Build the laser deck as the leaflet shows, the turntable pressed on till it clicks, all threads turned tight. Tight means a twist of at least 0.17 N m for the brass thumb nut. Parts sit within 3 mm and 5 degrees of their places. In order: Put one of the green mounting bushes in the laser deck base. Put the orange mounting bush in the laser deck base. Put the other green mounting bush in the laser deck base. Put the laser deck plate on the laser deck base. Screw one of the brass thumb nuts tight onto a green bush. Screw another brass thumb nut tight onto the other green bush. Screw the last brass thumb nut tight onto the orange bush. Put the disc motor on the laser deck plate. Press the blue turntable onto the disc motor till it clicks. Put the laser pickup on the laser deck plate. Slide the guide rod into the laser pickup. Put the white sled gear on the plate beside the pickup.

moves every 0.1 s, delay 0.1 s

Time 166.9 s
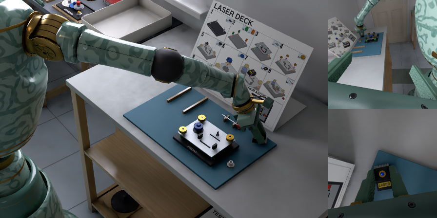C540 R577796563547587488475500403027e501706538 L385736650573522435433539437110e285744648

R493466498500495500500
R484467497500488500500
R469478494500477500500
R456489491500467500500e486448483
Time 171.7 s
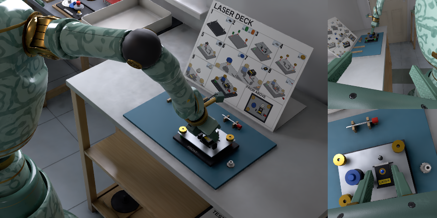C540 R535784555535588533567501426035e487675512 L385736650573522435433539437110e285744648

R518490513499533502500
R527498522499546502500e520513525
R529503527499552502500e523531524
R529503528500554502489
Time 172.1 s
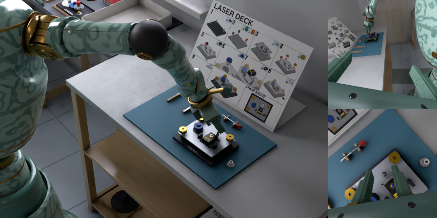C540 R544781563545589509517501402035e492674519 L385736650573522436433539437110e285744648

R527503528500553502500
R526503529501553502500
R521505523501544501500
R515507516501532501500
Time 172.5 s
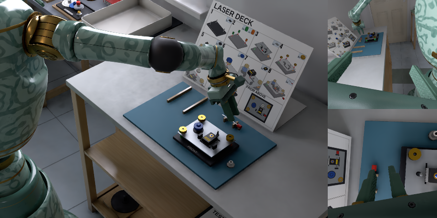C540 R556783575534591476442500419024e501694533 L385736650573522436433539437110e285744648

R508505508500517500500
R503501503500506499500
hold
hold
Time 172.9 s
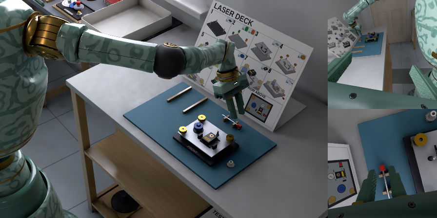C540 R559785578527591469425500434024e502706542 L385736650573522436433539437110e285744648

R502508499500499500500
R503515498
R504516497500499500500
R504515495
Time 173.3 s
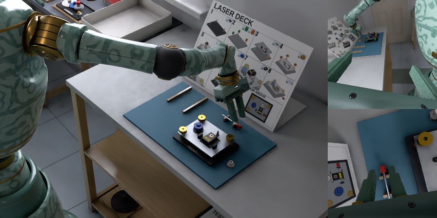C540 R560789577528591469426500433024e502707543 L385736650573522436433539437110e285744648

R504512495
R503510496
R502507497
R501504498
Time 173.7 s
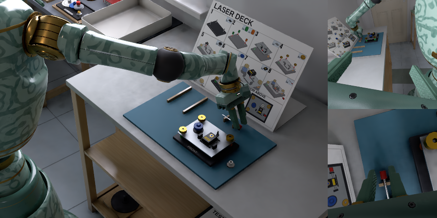C540 R561794576528591469426500433024e502711545 L385736650573522436433539437110e285744648

R500502499
hold
hold
R500499500500500500476
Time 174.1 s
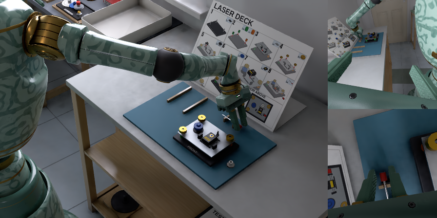C540 R562795575528591469426500433024e502711545 L385736650573522436433539437110e285744648

hold
hold
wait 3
R499487498
R496476494
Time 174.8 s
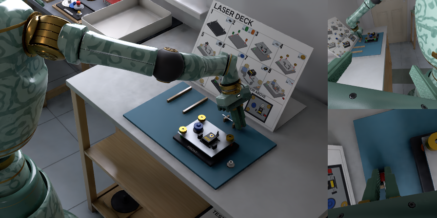C540 R562795575528591469426500433010e502711545 L385736650573522435433539437110e285744648

R488475481
R479481467
R474486457
R471488454500500501500e489454472
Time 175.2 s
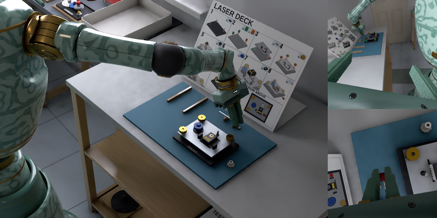C540 R557786567529591470426501432010e502698536 L385736650573522435433539437110e285744648

R471489454e486458475
R473491456500500500500e485463479
R479494466
R486497477
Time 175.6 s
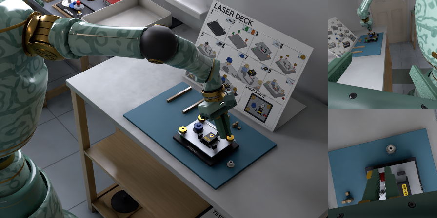C540 R545781548529591470427501432010e496680525 L385736650573522435433539437110e285744648

R493500489
hold
hold
hold
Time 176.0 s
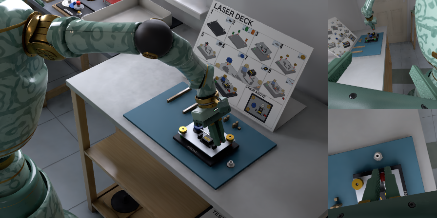C540 R541781542528591470427500432010e494675523 L385736650573522435433539437110e285744648

R509501491500499500500
R518504481
R525507473
R528509470
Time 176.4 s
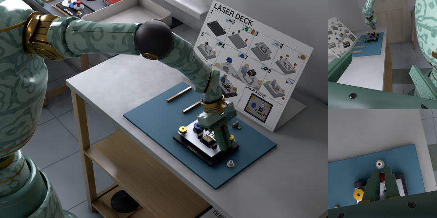C540 R547782536528591470427500432010e494676523 L385736650573522436433539437110e285744648

R520512478500499500500
R510514490
R503510496
R500505499
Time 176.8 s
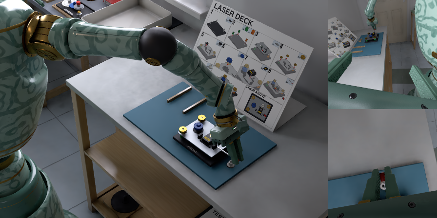C540 R554788529528591470428500431010e497682524 L385736650573522436433539437110e285744648

hold
hold
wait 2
R498499501
R497499503
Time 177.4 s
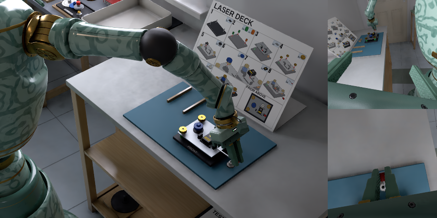C540 R554789529528591470428500431010e497682525 L385736650573522435433539437110e285744648

R497499503
R496499504
R496499504
R496499504
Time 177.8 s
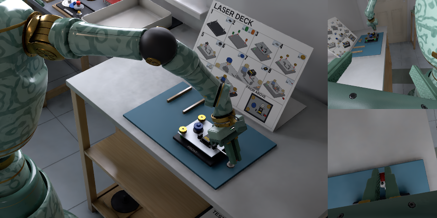C540 R552788531528591470428500431010e496682524 L385736650573522435433539437110e285744648

R496500504
R496500504
R496500503
R496499503
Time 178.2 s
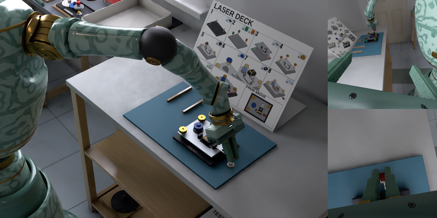C540 R551788532528591470428500431010e496682525 L385736650573522435433539437110e285744648

R496499504
R496500504
R496500504
R496500504
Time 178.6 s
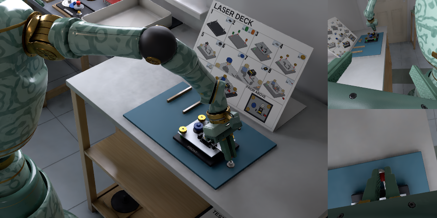C540 R549788534528591470428500431010e496681525 L385736650573522435433539437110e285744648

R496499504
R496499504
R496500503
R496500504
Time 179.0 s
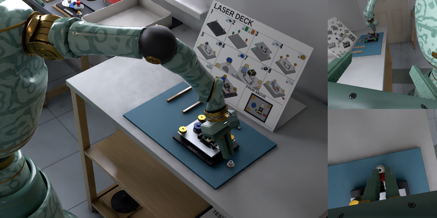C540 R547788536528591470428500431010e496681525 L385736650573522435433539437110e285744648

R496500504
R496500504
R497499504
R497499504
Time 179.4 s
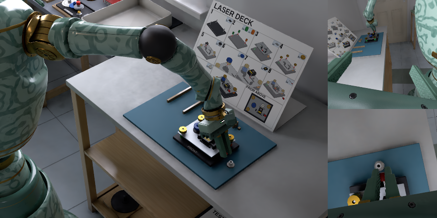C540 R546788537528591470428500431010e496681525 L385736650573522435433539437110e285744648

R496500504
R495500504
R496499503
R496499503
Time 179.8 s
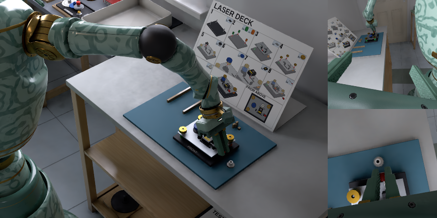C540 R544788539528591470428500431010e496680525 L385736650573522435433539437110e285744648

R496500504
R496500504
R496499504
R496499504
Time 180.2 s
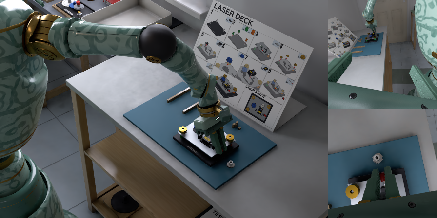C540 R543788541528591470428500431010e496680525 L385736650573522435433539437110e285744648

R496499504
R496499504
R496499504
R496499504
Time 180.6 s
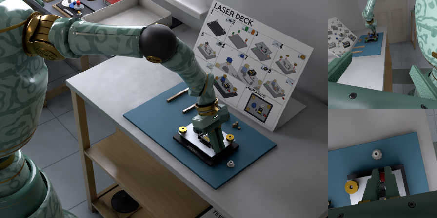C540 R541788542528591470428500431010e496680525 L385736650573522435433539437110e285744648

hold
hold
R499499500
R500500500500500500510
hold
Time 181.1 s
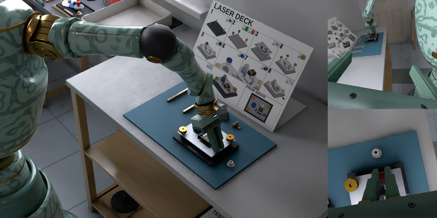C540 R541788543529591470428500431010e496680525 L385736650573522435433539437110e285744648

hold
hold
R499498499
R498490501500499500500e496495494
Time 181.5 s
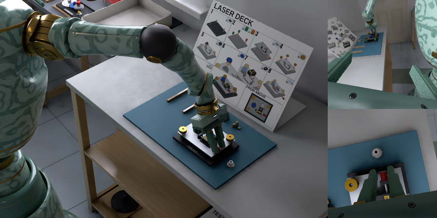C540 R541788543528591470428500431020e497681525 L385736650573522436433539437110e285744648

R498484501500494500500
R505488492498481498500
R513498483497471496504
R514505484498475497500
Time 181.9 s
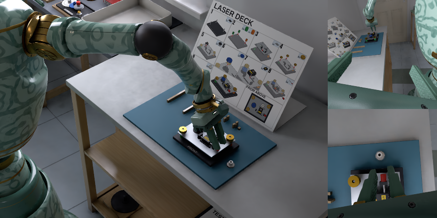C540 R542784541536590475442500418021e494676522 L385736650573522435433539437110e285744648

R510506490499484498500
R505504496
R501501499500498499500
R500499499
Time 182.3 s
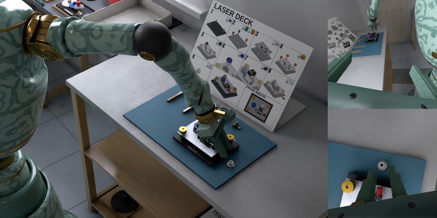C540 R546786537543588482461500408024e493676521 L385736650573522436433539437110e285744648

R500499499
R501501499
R503507500
R506513500500501501500
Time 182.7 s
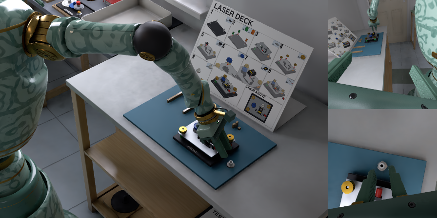C540 R546787537543588482461500408024e493676521 L385736650573522436433539437110e285744648

R507515498
R507514497
R505512497
R504509498
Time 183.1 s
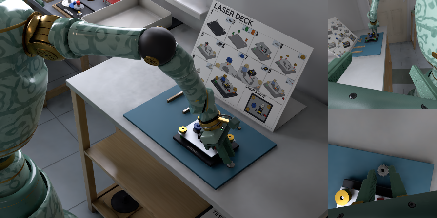C540 R549793536542589482460500408024e496681524 L385736650573522436433539437110e285744648

R504506498
R502505499
hold
R500500499
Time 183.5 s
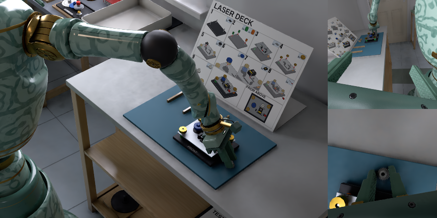C540 R551796536542589482460500408024e497684525 L385736650573522436433539437110e285744648

hold
R500499500500499500476
R500500500
hold
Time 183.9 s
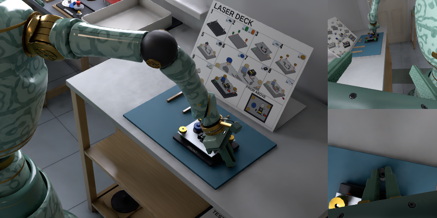C540 R551796536542589482461500408011e497684525 L385736650573522436433539437110e285744648

hold
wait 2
R499485501500499500500
R498472505500494500500e491480489
R494470518500479500500
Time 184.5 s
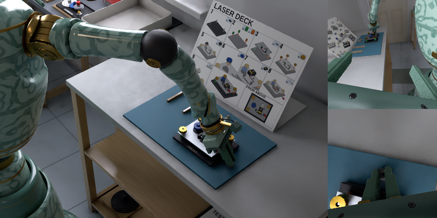C540 R551794536543589482461500408011e496682524 L385736650573522435433539437110e285744648

R490475533500462500500
R488481542500453500500
R486486544501451500500
R487493536501458500500
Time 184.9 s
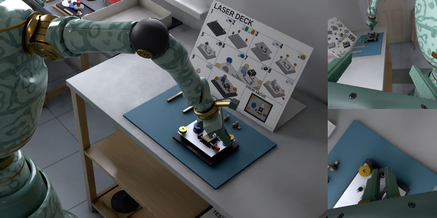C540 R547782549546588505510500401011e492672520 L385736650573522435433539437110e285744648

R490498526501469500500
R495502514501484500500
hold
R500501500500499500500
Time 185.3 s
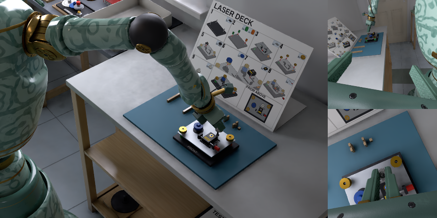C540 R542781560539588527554501416011e491671520 L385736650573522435433539437110e285744648

hold
hold
hold
R499501500
R498502502500500501500
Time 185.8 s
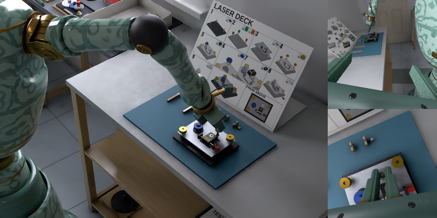C540 R542781560539588527555501416011e491671521 L385736650573522436433539437110e285744648

R498503502
R499504501
R500504500
R499504499
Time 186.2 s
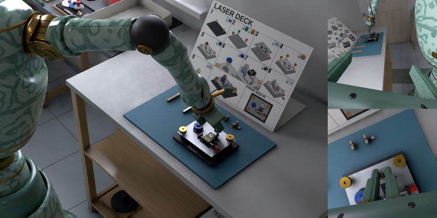C540 R541783561538588527555501416011e492672521 L385736650573522436433539437110e285744648

R499504500
R500505500
R500505500
R499504500
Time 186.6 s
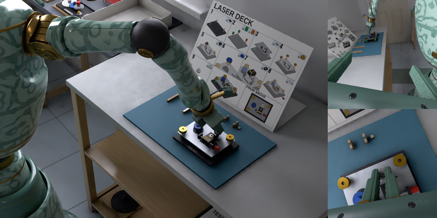C540 R541785561538588527555501416011e493674521 L385736650573522436433539437110e285744648

R499504500
R500504500
R500504500
hold
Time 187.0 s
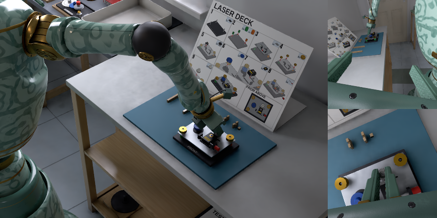C540 R541787561539588527555501416011e493676520 L385736650573522435433539437110e285744648

R500500500
hold
hold
hold
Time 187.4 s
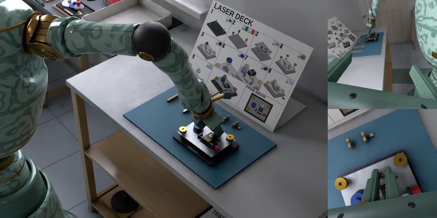C540 R541787561538588527555501416011e493675520 L385736650573522435433539437110e285744648

hold
hold
R500500500500500500511
hold
hold
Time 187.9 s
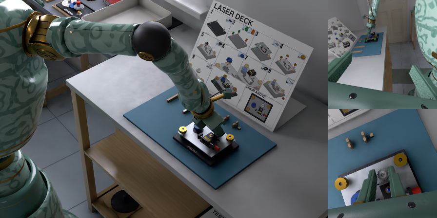C540 R541787561538588527555501416022e493676520 L385736650573522436433539437110e285744648

R496492497
R491482494500500500540
R484473490500500501540
R477467486500500501528
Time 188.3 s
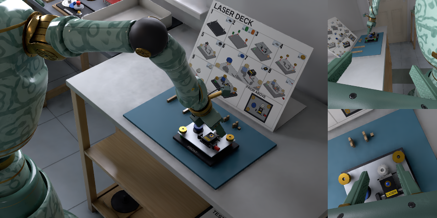C540 R538780559538589526555501416062e489668519 L385736650573522435433539437110e285744648

R473465484
R472465483
R477471486500500501500
R484480490
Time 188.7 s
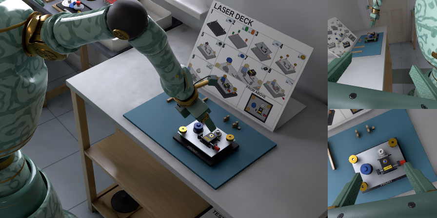C540 R527765552538589526554501416080e477654514 L384736650573522435433540437110e285744648

R491490495
hold
R499499499
hold
